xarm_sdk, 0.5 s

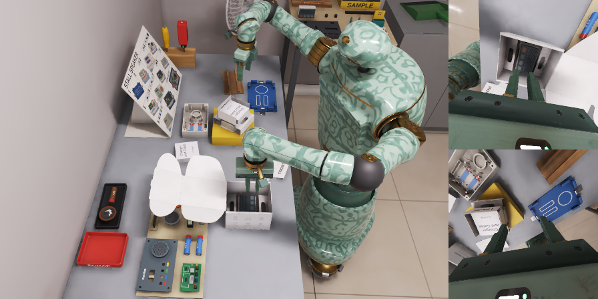R 402 -320 213, 1 0 -100, -71 -70 -1, 68. L 565 174 159, -1 0 -100, 94 -35 -1, 18. Base. Camera 889 804 1126, -23 -62 -75, -94 33 1
right.set_servo_cartesian([402.2, -320.1, 213.4, -179.7, -0.3, -45.3])
right.set_gripper_position(525)
left.set_servo_cartesian([564.8, 173.9, 159.2, -179.5, 0.4, 69.5])
left.set_gripper_position(140)
base.move(0.0, 0.0, 0.0)

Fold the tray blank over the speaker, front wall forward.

right.set_servo_cartesian([400.1, -320.5, 214.3, -179.6, -0.3, -45.3])
left.set_servo_cartesian([562.7, 173.6, 160.7, -179.6, 0.2, 69.5])
base.move(-64.7, -64.0, 9.2)
